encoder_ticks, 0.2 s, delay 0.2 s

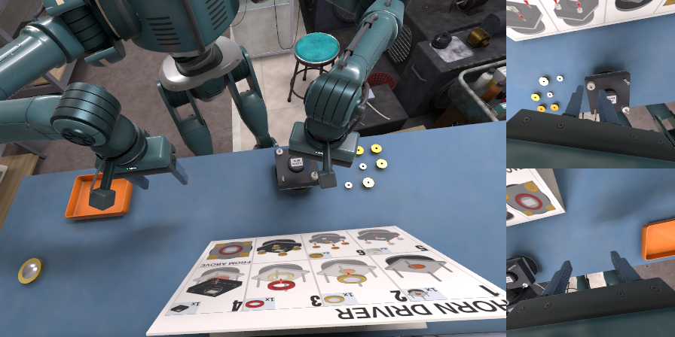R joints 103 47 -92 108 -78 95 -99, 428 -190 164, -1 0 -100, -34 -94 1, 72. L joints 85 25 -78 81 84 -99 13, 523 106 107, 0 0 -100, -68 -73 0, 27. Torso joints 378. Base. Camera 705 -56 587, -45 8 -89, 41 90 -13
3222,2584,1002,3278,1155,3130,924,72,3016,2328,1155,2973,3004,926,2197,27,378,0,0,2048

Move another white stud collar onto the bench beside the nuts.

3222,2584,1003,3278,1155,3130,924,72,3006,2333,1136,2977,3000,950,2196,27,378,0,0,2048
